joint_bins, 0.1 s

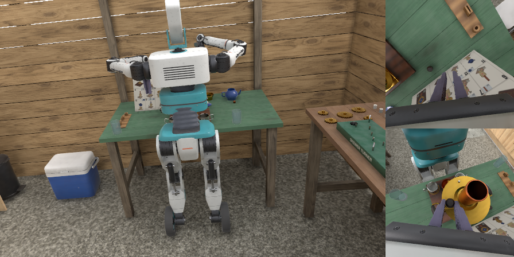R joints 92 31 -81 89 -58 100 -86, 388 -79 1039, -43 25 -87, 50 87 0, 26. L joints 89 46 -96 79 91 -84 3, 540 300 897, 0 0 -100, 50 86 0, 19. Torso joints 371. Base. Camera -1606 -114 1619, 89 4 -45, 0 -100 -10

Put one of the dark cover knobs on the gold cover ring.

127 128 128 128 127 127 128 37 128 128 128 128 128 128 128 37 128 128 128 128
